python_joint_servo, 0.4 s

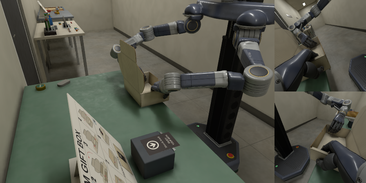R joints 33 76 -94 54 129 -93 -67, 454 -141 812, -50 2 -86, -8 99 8, 5, tips 16 39 123, 21 59 125, 4 59 124, -13 59 121, -28 60 109. L joints 48 73 -94 78 127 -70 -66, 446 104 817, -24 -24 -94, -4 97 -24, 4, tips 16 -42 122, 22 -61 124, 5 -61 123, -12 -61 121, -26 -67 109. Torso joints 481. Base. Camera 900 876 1328, -33 -82 -48, -93 38 -2
right.servo_j([0.579, 1.334, -1.647, 0.941, 2.258, -1.624, -1.176])
right.gripper.move(0.005)
right.move_thumb(0.016, 0.039, 0.123)
right.move_index(0.021, 0.059, 0.125)
right.move_middle(0.004, 0.059, 0.124)
right.move_ring(-0.013, 0.059, 0.121)
right.move_little(-0.028, 0.060, 0.109)
left.servo_j([0.834, 1.273, -1.641, 1.355, 2.215, -1.219, -1.159])
left.gripper.move(0.004)
left.move_thumb(0.016, -0.042, 0.122)
left.move_index(0.022, -0.061, 0.124)
left.move_middle(0.005, -0.061, 0.123)
left.move_ring(-0.012, -0.061, 0.121)
left.move_little(-0.026, -0.067, 0.109)
torso.move(0.481)
base.move(0.000, 0.000, 0.000)

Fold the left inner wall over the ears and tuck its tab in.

right.servo_j([0.561, 1.312, -1.657, 0.895, 2.268, -1.650, -1.172])
right.gripper.move(0.000)
right.move_thumb(0.017, 0.048, 0.120)
right.move_index(0.021, 0.053, 0.123)
right.move_middle(0.004, 0.058, 0.124)
right.move_little(-0.028, 0.059, 0.109)
left.servo_j([0.794, 1.278, -1.642, 1.298, 2.236, -1.252, -1.120])
left.gripper.move(0.000)
left.move_thumb(0.017, -0.061, 0.114)
left.move_index(0.021, -0.050, 0.120)
left.move_middle(0.004, -0.060, 0.123)
left.move_ring(-0.012, -0.059, 0.120)
left.move_little(-0.027, -0.067, 0.109)
